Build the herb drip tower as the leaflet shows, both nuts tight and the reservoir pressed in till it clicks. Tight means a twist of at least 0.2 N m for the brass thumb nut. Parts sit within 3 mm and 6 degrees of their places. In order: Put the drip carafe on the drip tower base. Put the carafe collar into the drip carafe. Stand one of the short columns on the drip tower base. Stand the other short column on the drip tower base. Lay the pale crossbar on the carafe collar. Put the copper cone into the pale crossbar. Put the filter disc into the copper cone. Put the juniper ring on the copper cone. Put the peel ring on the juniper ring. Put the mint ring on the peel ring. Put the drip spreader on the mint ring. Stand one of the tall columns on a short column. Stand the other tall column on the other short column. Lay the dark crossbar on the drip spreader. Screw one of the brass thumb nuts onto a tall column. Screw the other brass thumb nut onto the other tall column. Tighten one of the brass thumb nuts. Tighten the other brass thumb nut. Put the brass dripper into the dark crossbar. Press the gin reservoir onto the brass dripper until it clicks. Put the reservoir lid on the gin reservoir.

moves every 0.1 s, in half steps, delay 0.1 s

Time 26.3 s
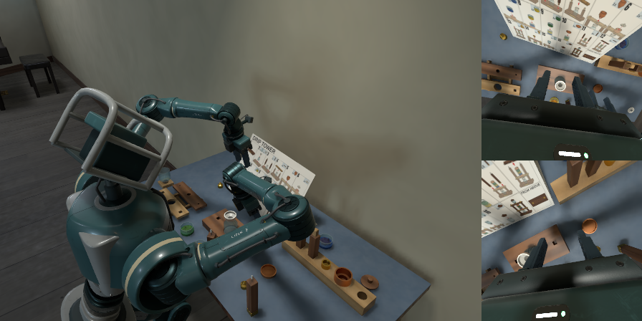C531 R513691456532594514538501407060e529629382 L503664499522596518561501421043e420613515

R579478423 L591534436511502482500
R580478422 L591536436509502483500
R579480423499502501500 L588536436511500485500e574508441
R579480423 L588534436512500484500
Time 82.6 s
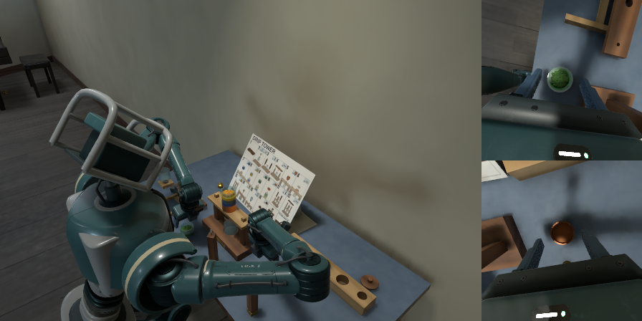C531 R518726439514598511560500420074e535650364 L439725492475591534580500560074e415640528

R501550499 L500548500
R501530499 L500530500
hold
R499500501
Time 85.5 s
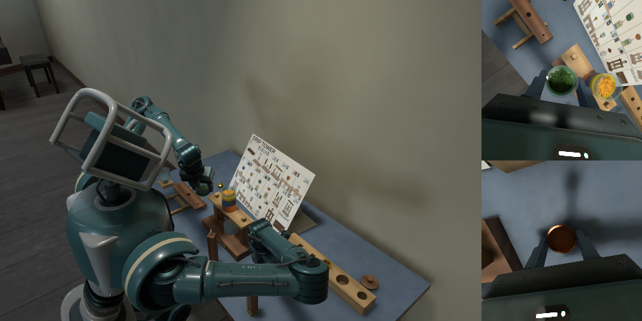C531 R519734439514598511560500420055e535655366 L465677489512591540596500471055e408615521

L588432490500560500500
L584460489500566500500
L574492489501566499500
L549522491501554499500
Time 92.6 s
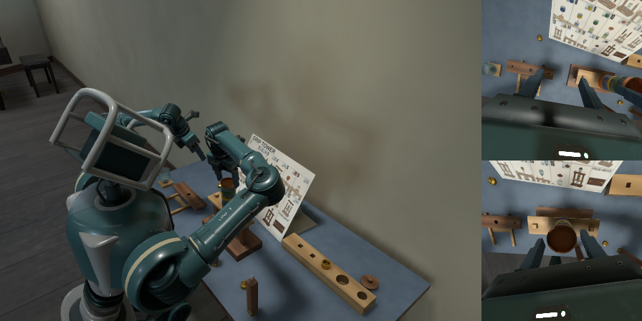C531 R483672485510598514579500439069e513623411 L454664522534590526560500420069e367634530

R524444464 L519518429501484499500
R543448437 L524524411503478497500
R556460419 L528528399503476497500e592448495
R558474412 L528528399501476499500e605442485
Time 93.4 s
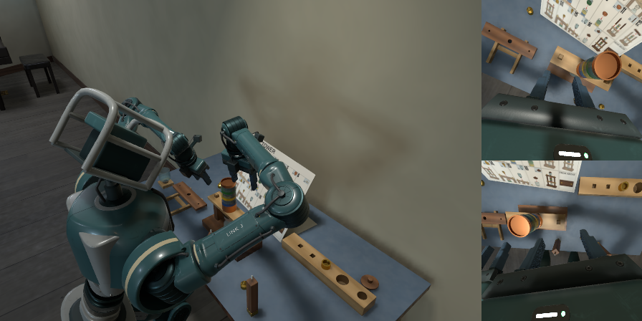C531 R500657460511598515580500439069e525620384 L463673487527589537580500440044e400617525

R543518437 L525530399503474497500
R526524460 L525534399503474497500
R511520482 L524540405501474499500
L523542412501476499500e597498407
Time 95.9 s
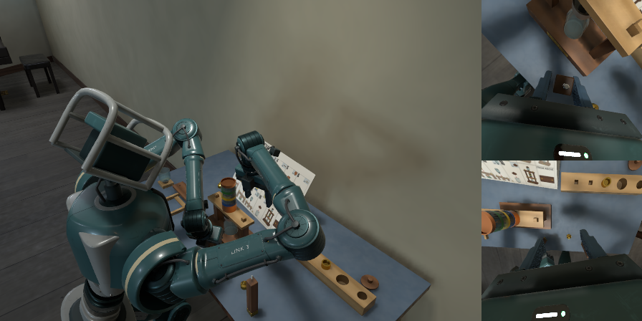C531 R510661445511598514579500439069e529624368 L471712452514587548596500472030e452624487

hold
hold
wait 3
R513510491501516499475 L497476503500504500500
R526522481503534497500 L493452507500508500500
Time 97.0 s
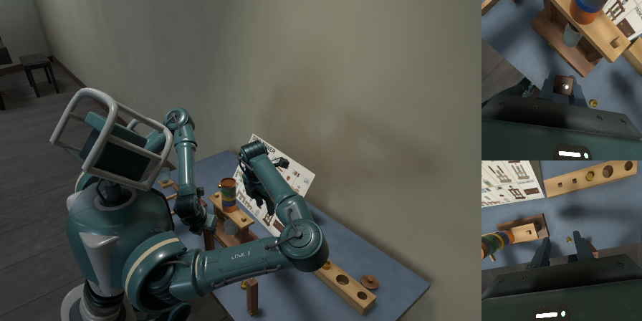C531 R516667439519597513556500417044e530626362 L467698456519587546593500462025e443615495

R510530448503564489500 L468428572501524501500
R501528445502564490500e495494480 L483430583501524501500
R492526440501564489500e495490486 L503436589501524501500
R482524435499564487500e495488491 L517442593500524500500
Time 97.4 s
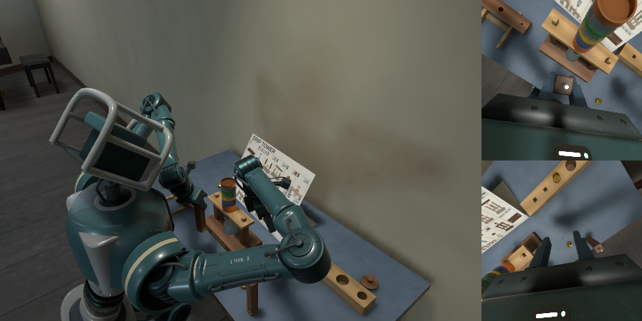C531 R518674427532595502507500400044e529626356 L461681473528587541583500444025e413610517

R473522435498564489500e494486500 L531448594501524499500
R469520433496564490500e487470501 L537452594501524499500
R466522433495564488500e486464505 L539458594501526501500
R468524435495566488500e483460508 L537470591501526501500
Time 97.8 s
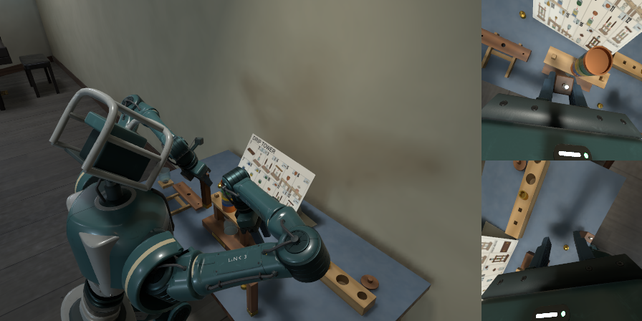C531 R512678414537592485462500407044e527621356 L467670492535587536572499431025e394618526

R470528441492566491500e487470515 L529492571501524499500
R471532448492564491500e495486518 L520508546501518499500
R478534461492552494500e502502520 L510512520501510499500
R487530477493540495500 L504504504500504500500
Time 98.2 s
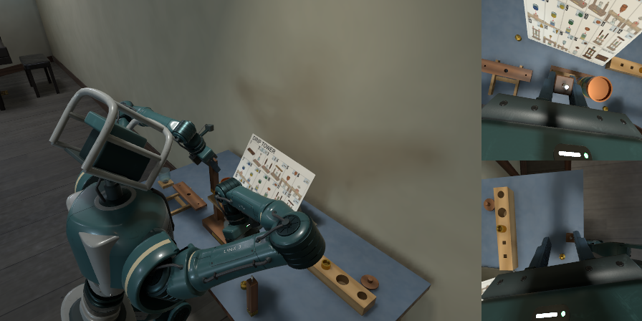C531 R506685402532588464425500434044e525617359 L473669505539587531561500421025e388624529

R493518490497524497500
L500500500
L500500500
hold
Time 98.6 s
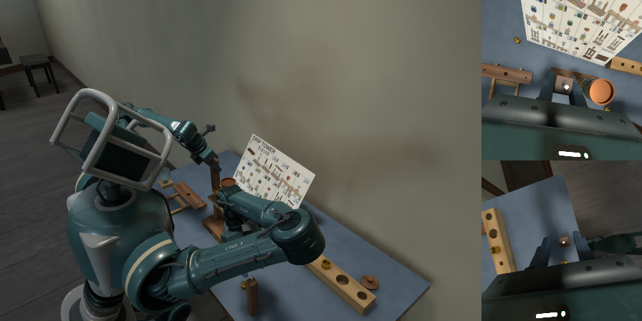C531 R505688400528586458416500445044e526618361 L473669505540587530560500420025e388624529

hold
hold
hold
L500498497
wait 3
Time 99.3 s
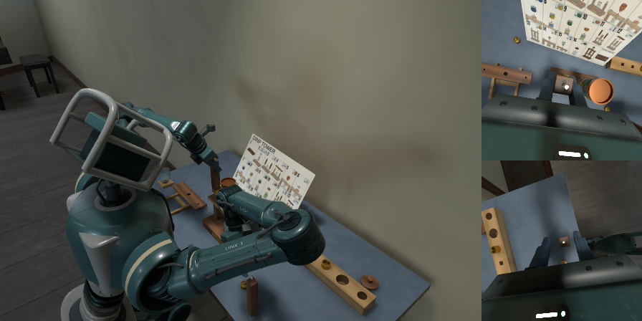C531 R505688400528587458417500445044e526618361 L473669505540587530561500420025e388624529

R501518501500502500500 L500508500500498500500
R503538500 L499514501500496500500
R503556500499502501500 L500518500
R500564500 L500516500
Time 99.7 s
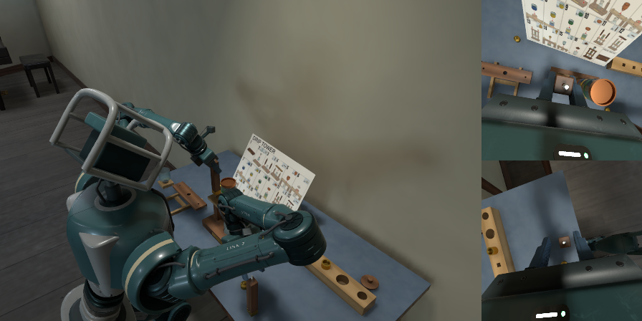C531 R505693400527587458416500446044e527620362 L473671505539587531562500421025e389624529

R500568500 L499516499
R499566499e512528525 L499516501
R499556499 L500516500
R500542500 L500514500
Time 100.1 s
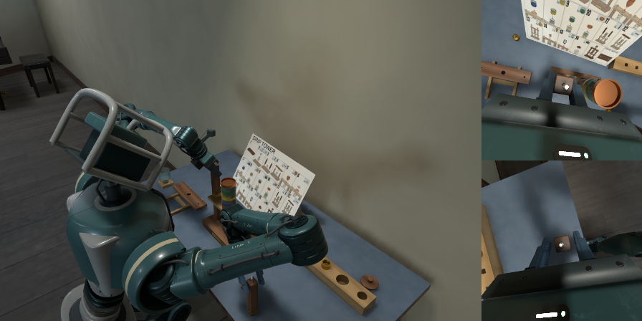C531 R505708400527586457416499446044e530628369 L473675505539587531562500421025e389626530

R500524500 L499508499
L499506499
R500500500
R501498501500500500460
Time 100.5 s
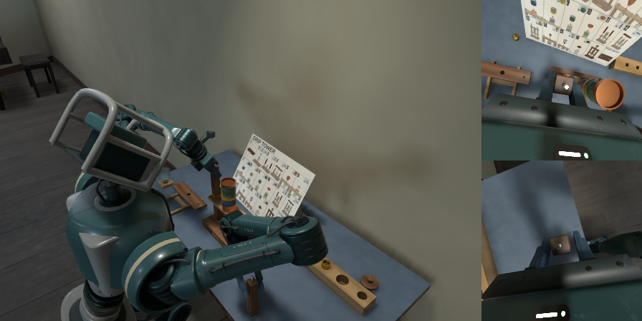C531 R505711400527587458416500446044e531629370 L473675505540586531562500422025e389626530

R501500501500500500460
R500500500500500500460
R500500500500500500467
hold
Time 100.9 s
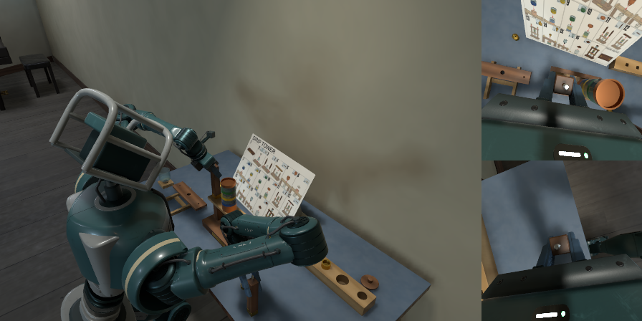C531 R505711400527587458416500446026e531629370 L473675505540586531562500422025e389626530

hold
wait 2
L500504500499500501514
L500500500
hold
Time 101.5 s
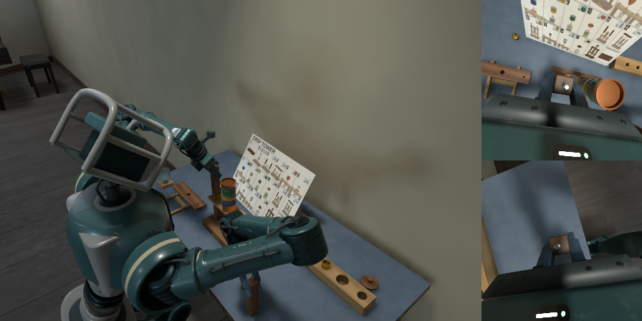C531 R505711400527587457416500446026e531629370 L473676505539587531562500422032e389626530

hold
hold
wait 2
R501478507500490500500 L499478499
R501452518500476500500 L500454500
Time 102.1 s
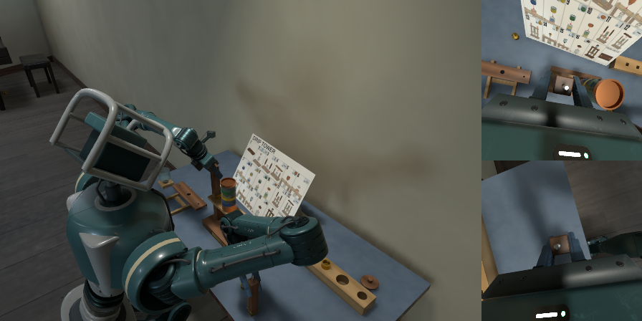C531 R505711400527586458416499446026e530629370 L473675505539587531562500422039e389625530

R498432545500458500500 L500430500
R496426573500442500500 L500418500500498500500e495464486
R494426592500436500500 L497416503499492501500e499460482
R494430597500436500500 L494424505497484506500e507460480
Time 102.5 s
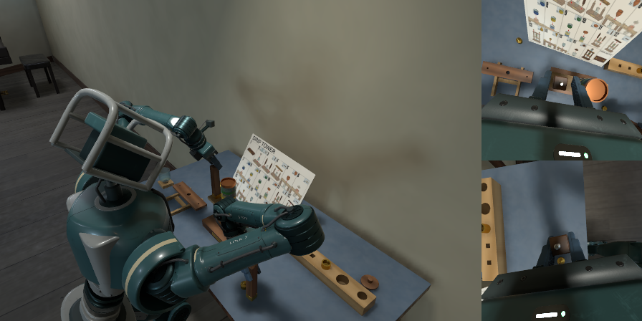C531 R505699409537587467434500425026e528622373 L473663505539587531562500422039e388621528

R494436600501438501500 L487442512494474508500e511472485
R492438602503438500500 L481462520493468507536e506480489
R489440604501438499500 L473486527493464507500
R488440606500438500500e477478531 L467504532491464508500
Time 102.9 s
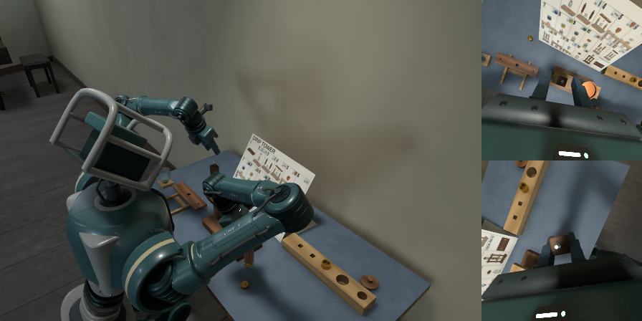C531 R504685429548587487473500404026e523615381 L470650507530590533574500433044e389615525

R489442607500436500500e480484526 L464522538490466507500
R488442608501434499500e486490523 L461532541490466504500
R485450605501432499500e492500524 L458544543491464505500
R485460597500434500500e496506520 L455552546490464507500
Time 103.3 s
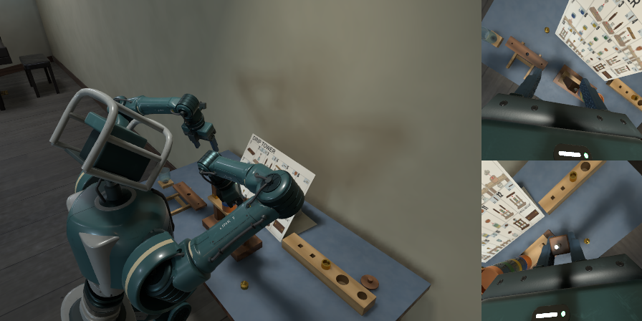C531 R501673452549587509519500402026e519612387 L463653515518593532589499454075e386617526

R489482575500442500500e504514513 L454562547488466505500
R492502551500454500500e510516505 L452566549489466502500
R496508525501472501500 L451568550489464502500
L452570549489464502500
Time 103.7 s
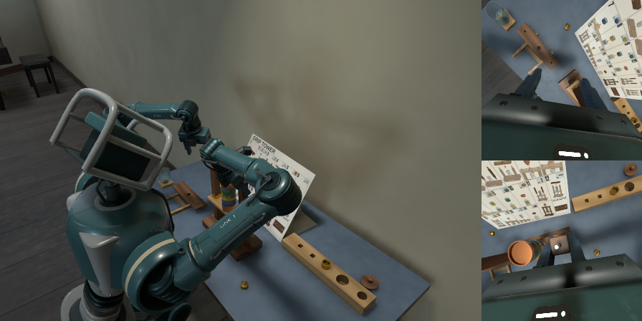C531 R499668468541587529559499419026e520614391 L452667526506596527598500481075e377627530

R500500500 L455572546489464499500
L458574543489464499500
L463574539489464499500
L469578534489464499500
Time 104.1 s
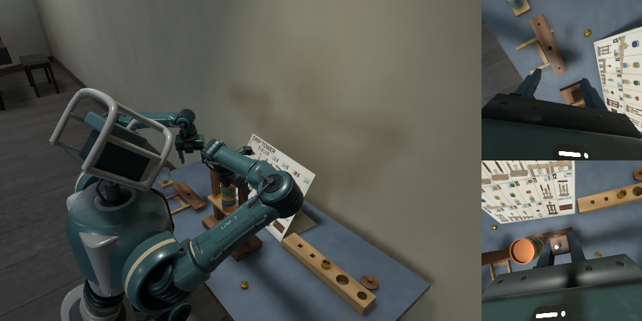C531 R499668469539587530561500420026e520614390 L443683536499598519600500507075e369636531

L470580530490466498500e475528499
L475582526489466497500e480528499
L479584522487464495500e483526499
L482588516487464495500
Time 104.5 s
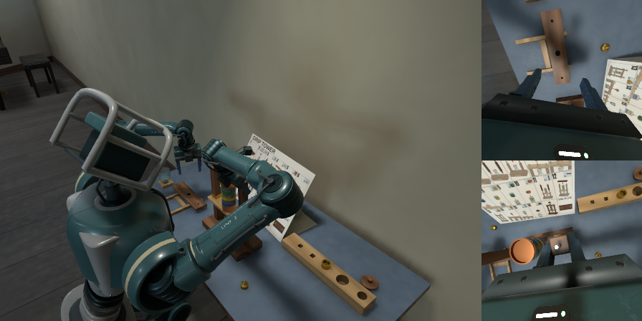C531 R499668469539587530560500420026e520614390 L438697541497599511596500529075e366641531

L488588511490464495500
L493588507492466494500
L496574504493472495500
L499554501495480494500
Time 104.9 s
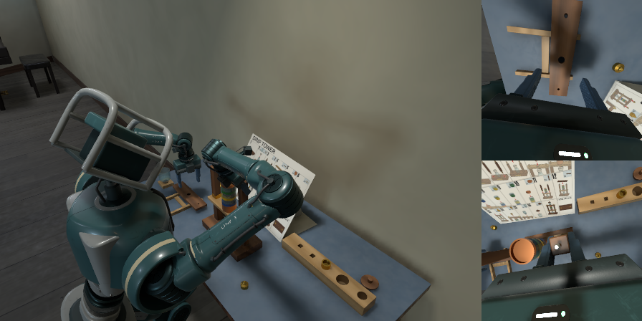C531 R499668469539587530560500420026e520614390 L436716544498600503585500553075e364646531

L500528500497490497500
hold
hold
hold
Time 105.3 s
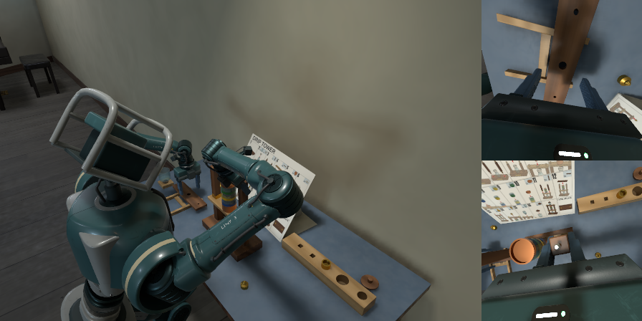C531 R499668469539587530560500420026e520614390 L435723544500600500580500560075e365648531

R500508500500496500500 L499522499
R500516500500494500500 L496546498
R501520501 L496556498
R500518500 L499548499500500500460e511502503
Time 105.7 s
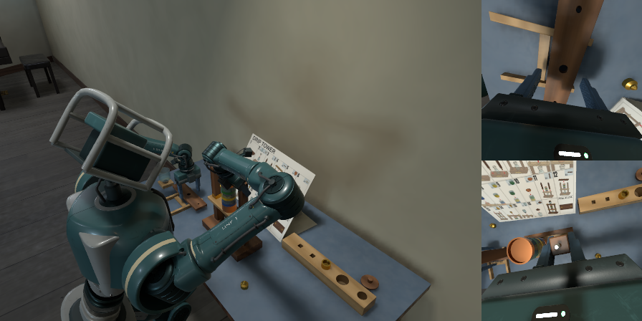C531 R499671469539587531563500422026e521616390 L435731544500600500580500560075e366650532

R500516500 L500530500501500499460
R500514500 L501510501501500499460
R500514500 L500502500500500500460
R499514499 L499500499500498500490
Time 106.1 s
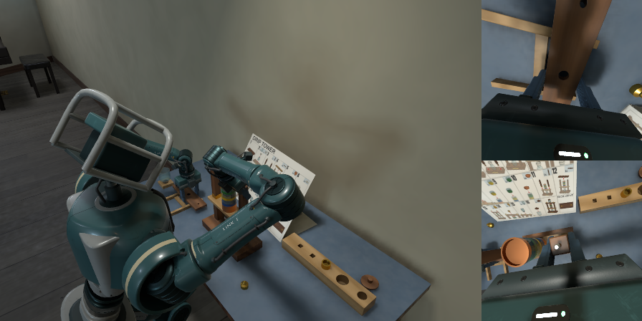C531 R499674469539587531562500422026e521617391 L435734544500600500580500560058e367650532

R499510499 L500500500500500500490
L500500500500500500490
hold
hold
hold
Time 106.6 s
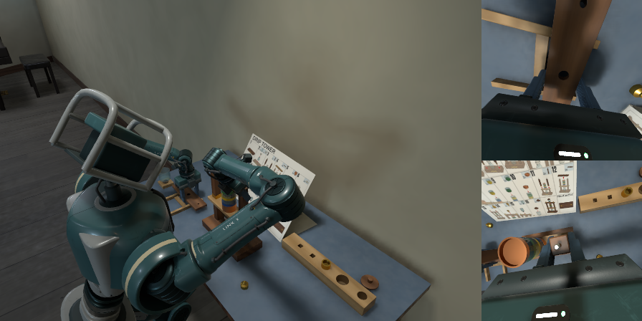C531 R499675469539586532562500422026e521618391 L435734544500600500580500561057e367650532

hold
R500502500499500501514
R500500500
hold
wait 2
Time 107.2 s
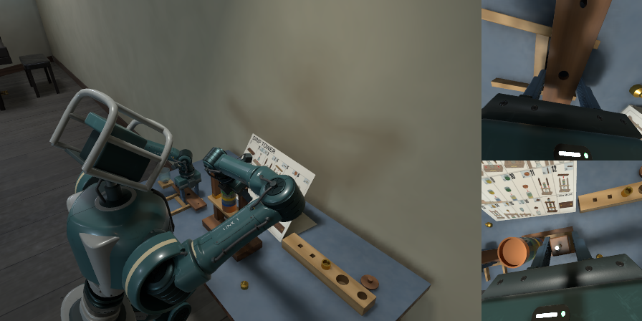C531 R499675469539587531562500422040e521618391 L435734544500600500580500561057e367650532

hold
hold
R500478500 L500478500
R500452500 L500454497
R500428500 L502424485
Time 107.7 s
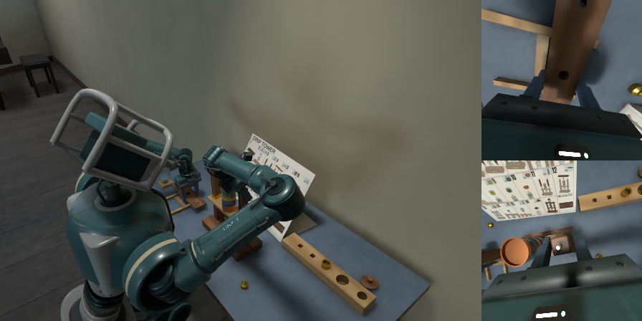C531 R499670469539587531563500422040e521616390 L435730544500600500580500561057e366649532

R501418499 L504410469
R499416484497502503500 L508406452
R497424464494506508500 L509412438
R498452432492508512500e504480448 L511418428
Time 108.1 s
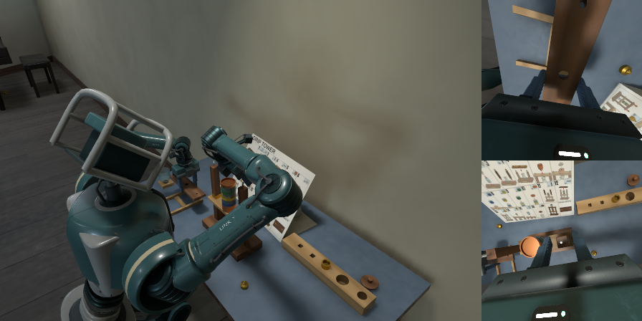C531 R499656467537588530562500421040e519612388 L436714537500600501580499561057e362647531

R498484402491508514505 L511426423
R497512389489508512500 L514432417
R495528391489510512500 L517434414e522468504
R496550401489510515500 L521436416e534460504
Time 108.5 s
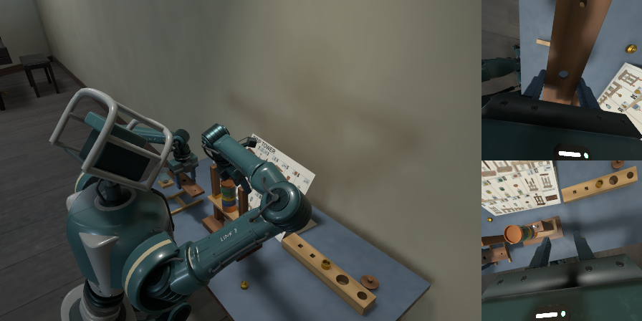C531 R498653447531592522557501418045e521610374 L438698520500600501580499561057e363643530

R496570412489510515500 L525436418e547454504
R496590430489510515500 L535434422e558446501
R494600449489510515500 L542432427e567438496
R496606466489510515500 L549432432
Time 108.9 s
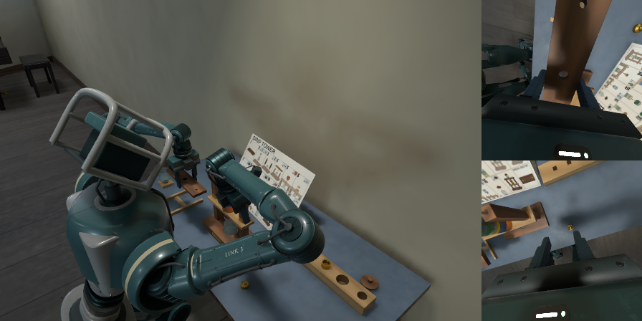C531 R497668430523596514551501414045e526618361 L444685503500600501580500560057e372633531

R495608477489510515500 L555432436
R496610487491508514500e519550509 L564434442
R496610493492508512500e518550514 L569434448
R496610496495508513500e515550513 L573436453
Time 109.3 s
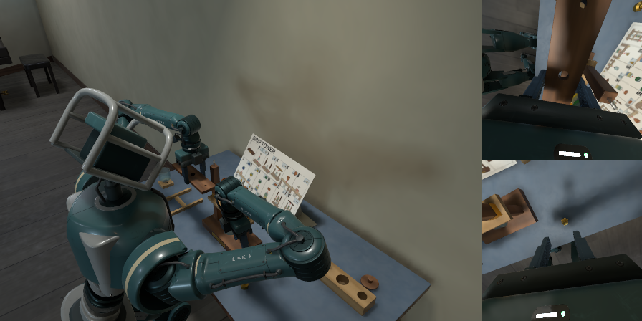C531 R496694426512599506544500410045e531631361 L457669489500600500580500560057e393618526

R494610497495508513500e515560516 L576438456
R496608496495506513500e512558513 L580442457
R496602496495506513500 L578452458
R497582497495506510500 L561476466
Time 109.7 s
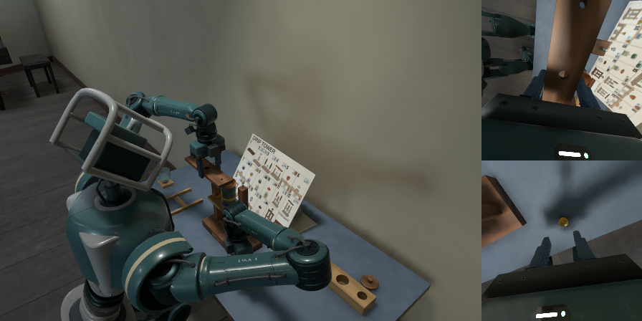C531 R495717426503600501540500408045e534643364 L473657479500600500580500560057e409610517

R497558500497504506500 L539500478
R499528501500502503500 L519506491
R500508500 L506502497
hold
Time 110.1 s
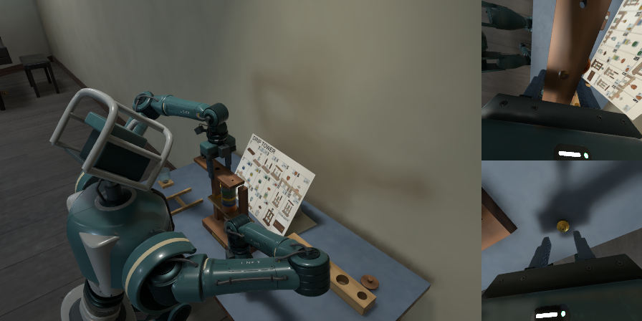C531 R495724426500600500538500407045e534648365 L479657476500600500580500560057e415609515

R500500500
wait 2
L510502508
L520504517
L529508523
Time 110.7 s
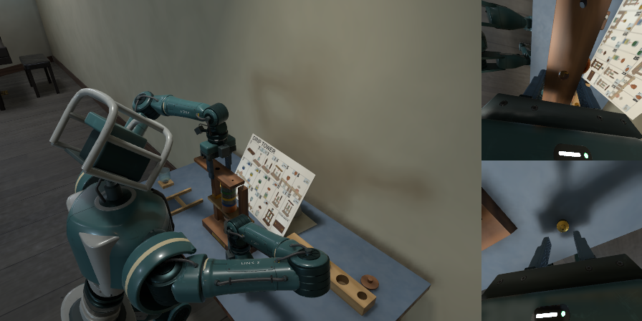C531 R495724426500600500538500407045e534648365 L479657477500600500580500560057e415609515

L531508526
L529506523e514504495
L523504520e510500496
L512502511
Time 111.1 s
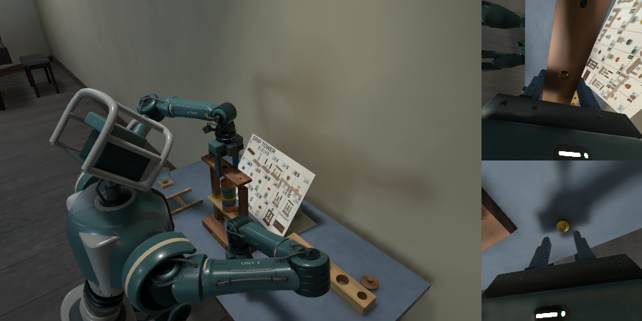C531 R495724426500600500538500407045e534648365 L486659482500600500580500560057e419611514

hold
L500500500
hold
R501502499
R507510499 L499502499
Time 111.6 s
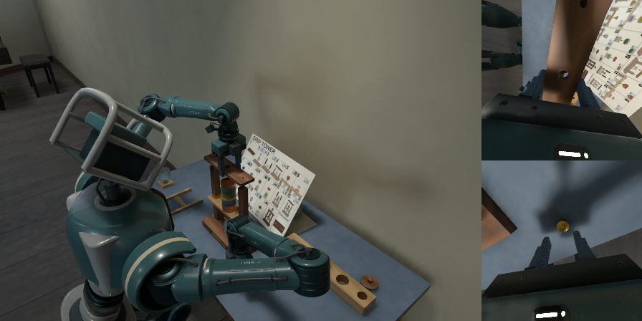C531 R495724426500600500538500407045e534648365 L487659483500600500580500560057e419611514

R514520498 L497506497
R513534499 L499508499
R507544499 L500510500
R501544499 L500518500
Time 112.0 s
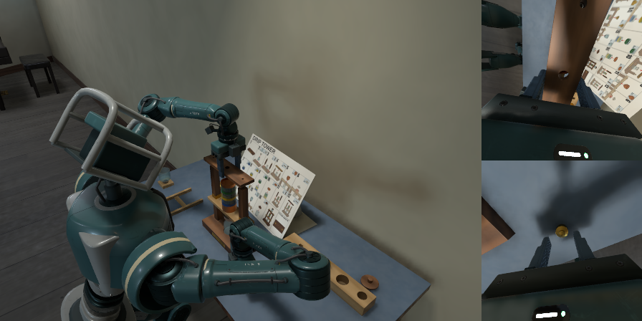C531 R497728426500600500538500407045e535650364 L487660482500600500580500560057e419611514

R501534499500500500460 L500524500
R500518500500500500460 L500526500
R500506500500500500460 L500524500
R500500500500500500465 L500526500
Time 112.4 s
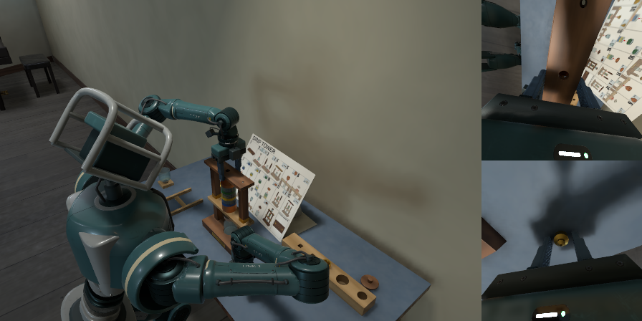C531 R497735425500600500538500407030e535654365 L487663482501600501580499560057e419613515

L500528500
hold
hold
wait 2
L500514500
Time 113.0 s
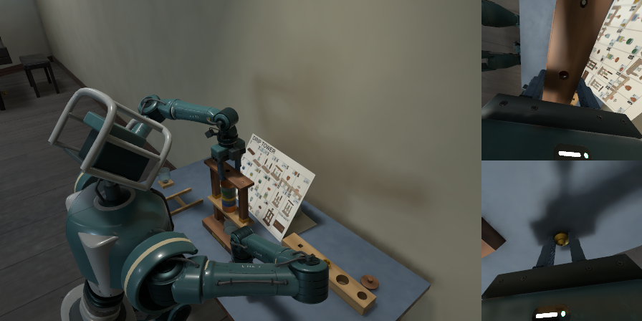C531 R497735425500600500538500407026e535654365 L487663482501600501580499561057e419613515

L500502500
L500498500
R501502501 L499496499
hold
